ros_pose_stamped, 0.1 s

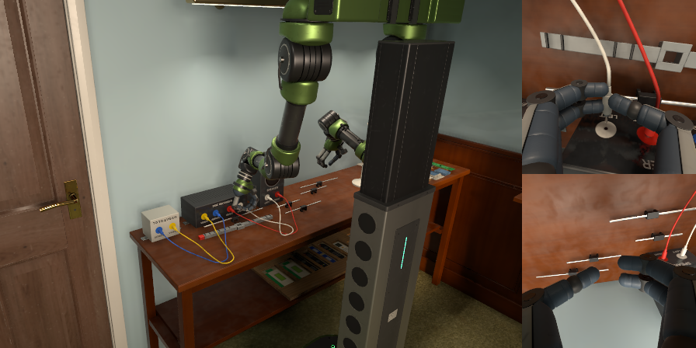R 422 -287 192, 22 6 -97, 3 100 6, 21, tips 0 -19 130, 12 18 131, -12 18 130. L 511 94 38, -6 -13 -99, 4 99 -13, 1, tips 0 8 126, 12 -9 130, -12 -12 131. Base. Camera -738 1010 820, 73 -58 -37, -61 -79 2
right_pose: {position: {x: 0.4216, y: -0.2868, z: 0.1922}, orientation: {x: 0.021, y: 0.993, z: 0.030, w: 0.110}}
right_gripper: {position: 0.0205}
right_thumb: {thumb_x: 0.0000, thumb_y: -0.0194, thumb_z: 0.1297}
right_index: {index_x: 0.0115, index_y: 0.0182, index_z: 0.1308}
right_middle: {middle_x: -0.0115, middle_y: 0.0182, middle_z: 0.1304}
left_pose: {position: {x: 0.5110, y: 0.0942, z: 0.0384}, orientation: {x: -0.023, y: -0.997, z: 0.067, w: 0.029}}
left_gripper: {position: 0.0011}
left_thumb: {thumb_x: 0.0000, thumb_y: 0.0078, thumb_z: 0.1256}
left_index: {index_x: 0.0115, index_y: -0.0092, index_z: 0.1302}
left_middle: {middle_x: -0.0115, middle_y: -0.0116, middle_z: 0.1309}
base: {forward: 0.0000, left: 0.0000, turn_left: 0.000}

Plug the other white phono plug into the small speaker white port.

right_pose: {position: {x: 0.4215, y: -0.2869, z: 0.1922}, orientation: {x: 0.021, y: 0.993, z: 0.030, w: 0.110}}
right_gripper: {position: 0.0207}
right_thumb: {thumb_x: 0.0000, thumb_y: -0.0196, thumb_z: 0.1298}
right_index: {index_x: 0.0115, index_y: 0.0180, index_z: 0.1306}
right_middle: {middle_x: -0.0115, middle_y: 0.0193, middle_z: 0.1304}
left_pose: {position: {x: 0.5183, y: 0.0944, z: 0.0388}, orientation: {x: -0.023, y: -0.997, z: 0.067, w: 0.029}}
left_gripper: {position: 0.0000}
left_thumb: {thumb_x: 0.0000, thumb_y: -0.0126, thumb_z: 0.1083}
left_index: {index_x: 0.0115, index_y: 0.0112, index_z: 0.1161}
left_middle: {middle_x: -0.0115, middle_y: 0.0103, middle_z: 0.1158}
base: {forward: 0.0001, left: 0.0000, turn_left: 0.000}
